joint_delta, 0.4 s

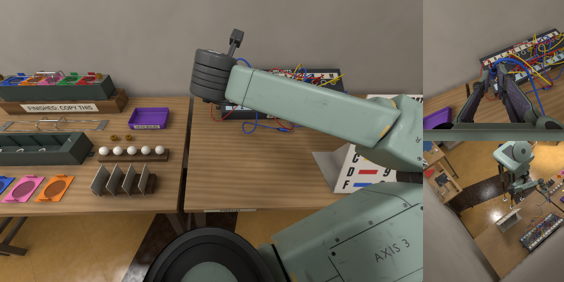R joints 79 109 -60 136 -124 84 96, 720 -81 1099, 89 -28 -36, -37 -90 -22, 15. Torso joints 582. Base. Head -2 47. Camera 236 -3 1311, 68 -2 -73, -3 -100 0

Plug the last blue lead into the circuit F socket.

R493504670498646498449486 B500500500
